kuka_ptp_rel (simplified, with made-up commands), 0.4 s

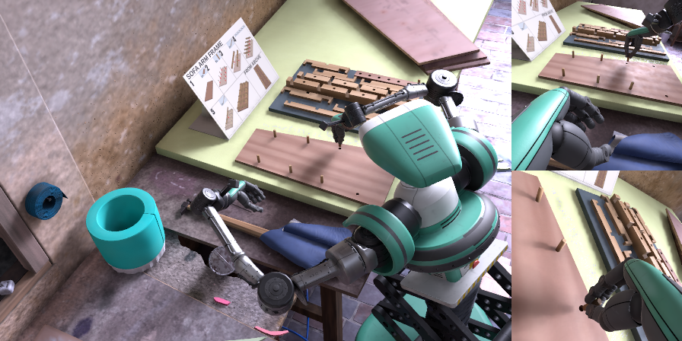R joints 122 45 -86 121 63 -103 98, 551 -134 100, 0 -1 -100, 89 -46 1, 0, tips 16 39 124, 24 52 126, 6 55 126, -10 42 58, -22 41 52. L joints 100 78 -60 91 138 -89 -12, 499 295 172, -48 -46 -75, -70 71 1, 31, tips 15 -24 124, 22 -70 126, 4 -70 125, -13 -71 121, -27 -72 109. Torso joints 61. Base. Camera -406 944 1445, 57 -41 -71, -68 -73 -12

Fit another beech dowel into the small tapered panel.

R: PTP_REL {A1 -1.31, A2 1.00, A3 -1.25, A4 1.94, A5 -3.14, A6 1.02, A7 1.51}
L: GRIP(31.5)
